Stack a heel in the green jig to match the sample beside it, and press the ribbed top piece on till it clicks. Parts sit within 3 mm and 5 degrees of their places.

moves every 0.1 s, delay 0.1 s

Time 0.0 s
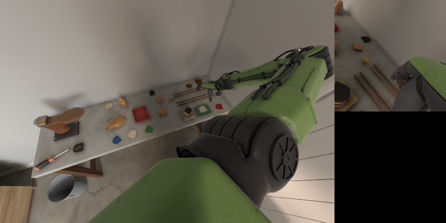C558 R561660383500600500437500578096t515488623i521606624m504606625r487607622e593556322

hold
Rm500498500
Ri498500500m500481499r500489501
Ri496500500m500456485r500458494
Ri495500500m502445462r502437467
Rm502460457r503450448
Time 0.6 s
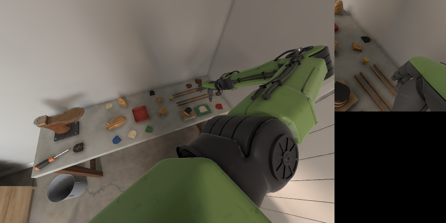C558 R561660383500600500437500578080t515488623i517606624m504560609r488562613e593556322

Ri498500500m502483470r502479458
Rm501496487r501496480
Rm500499494r500499493
Rt500501500i500499500m500500495r500500495
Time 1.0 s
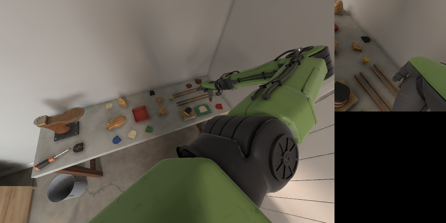C558 R561660383500600500437500578072t515488623i515605624m506543578r490539570e593556322

R501500503501504500500t500509501i500491501r500501496
R502499508504510501500t500514501i500488501
R503498514506517503500t500514499i500485495
R505497519508524504500t500512493i500486489
